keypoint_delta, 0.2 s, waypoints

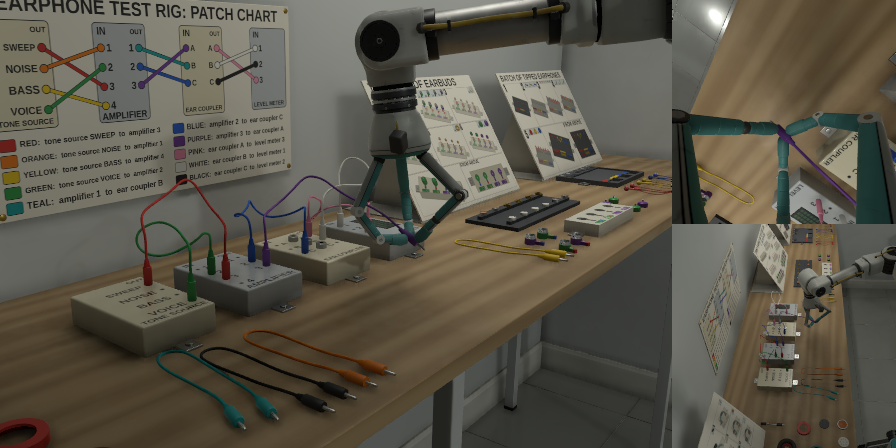R 103 276 897, 12 99 -3, -81 12 57, 10, tips 0 -15 165, 9 4 166, -8 4 165. Base. Camera 318, 0 25 97, 100 0 0

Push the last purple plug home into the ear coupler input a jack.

R481444502467504530487496522t500506497i490495495m510495494 B500500500
